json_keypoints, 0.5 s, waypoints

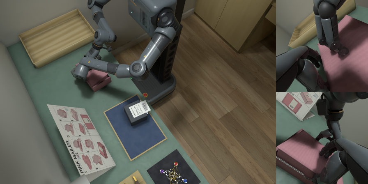R 475 -28 882, -2 0 -100, 100 3 -2, 58, tips 17 11 124, 27 83 125, 6 88 125, -16 82 121. L 593 -19 833, 0 4 -100, -16 99 4, 55, tips 17 -11 124, 27 -82 125, 6 -82 124, -13 -40 67. Base. Camera 685 800 2063, -25 -37 -90, -82 57 -1
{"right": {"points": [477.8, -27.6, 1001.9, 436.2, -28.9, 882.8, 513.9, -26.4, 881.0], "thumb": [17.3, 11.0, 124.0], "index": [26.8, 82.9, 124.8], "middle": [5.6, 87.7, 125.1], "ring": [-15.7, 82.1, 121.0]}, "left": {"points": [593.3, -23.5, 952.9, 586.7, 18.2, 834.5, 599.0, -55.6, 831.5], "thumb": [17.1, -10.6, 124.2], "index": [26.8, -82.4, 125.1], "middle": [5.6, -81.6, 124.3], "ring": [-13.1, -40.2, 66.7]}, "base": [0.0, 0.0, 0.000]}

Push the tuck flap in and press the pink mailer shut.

{"right": {"points": [490.8, -27.0, 981.4, 435.0, -28.8, 869.3, 505.6, -26.5, 857.1], "thumb": [17.1, 12.1, 123.1], "index": [26.5, 81.5, 124.8], "middle": [5.6, 80.3, 124.3], "ring": [-16.0, 82.2, 121.0]}, "left": {"points": [592.2, -24.8, 952.1, 585.8, 17.8, 834.0, 598.5, -56.0, 830.4], "thumb": [17.8, -11.6, 123.2], "index": [26.8, -83.0, 125.2], "ring": [-13.1, -40.2, 66.8]}, "base": [-0.4, 0.0, 0.000]}
